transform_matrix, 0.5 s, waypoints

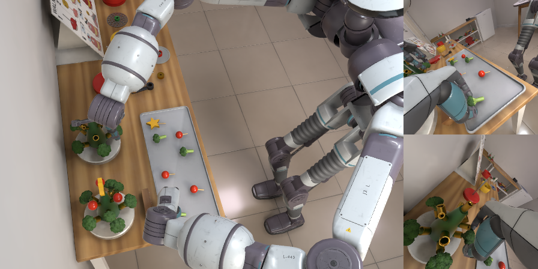R 787 -107 95, -10 11 -99, -16 -98 -9, 26, tips 21 25 153, 22 89 155, 9 54 79. L 656 213 29, -12 2 -99, 17 98 0, 14, tips 21 -34 153, 23 -82 155, 9 -55 80. Base. Camera 788 673 1279, -20 -49 -85, -96 26 8
right matrix: 0.983 -0.157 -0.098 0.787 -0.146 -0.983 0.109 -0.107 -0.114 -0.093 -0.989 0.095; gripper: 0.026; thumb: 0.021 0.025 0.153; index: 0.022 0.089 0.155; middle: 0.009 0.054 0.079
left matrix: -0.977 0.174 -0.122 0.656 0.173 0.985 0.022 0.213 0.124 0.000 -0.992 0.029; gripper: 0.014; thumb: 0.021 -0.034 0.153; index: 0.023 -0.082 0.155; middle: 0.009 -0.055 0.080
base: 0.000 0.000 0.000

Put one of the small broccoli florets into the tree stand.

right matrix: 0.996 -0.004 -0.093 0.780 0.004 -0.996 0.089 -0.109 -0.093 -0.089 -0.992 0.109; gripper: 0.037; thumb: 0.021 0.019 0.153; index: 0.021 0.097 0.155; middle: 0.009 0.054 0.089
left matrix: -0.986 0.127 -0.106 0.657 0.126 0.992 0.014 0.211 0.107 0.001 -0.994 0.033; gripper: 0.000; thumb: 0.022 -0.043 0.151; index: 0.024 -0.073 0.153
